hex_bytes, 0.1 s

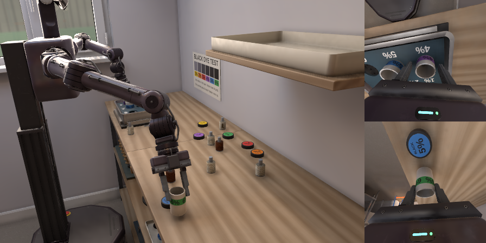R -42 509 794, 17 87 -47, 93 1 36, 47. L -363 499 1840, 17 98 2, -7 -1 100, 68. Base. Camera 587, -2 33 94, 100 6 0

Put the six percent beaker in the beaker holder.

89F8A274C79A7F8769983800800800800800800610800800800
